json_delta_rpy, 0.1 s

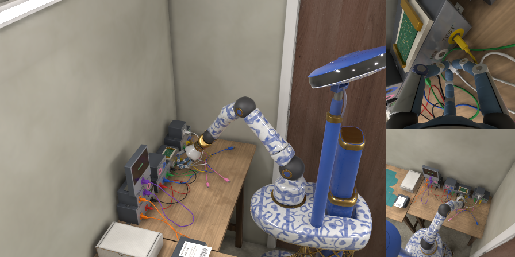R 627 -197 869, 66 5 -75, -75 -5 -66, 9, tips 0 -11 145, 13 5 145, -13 4 146. Base. Camera 140 1453 2189, 20 -82 -54, -98 -21 -4

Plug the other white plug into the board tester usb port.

{"arm": {"position": {"x": 0.0, "y": -0.7, "z": 0.6}, "grip": 0.00}}
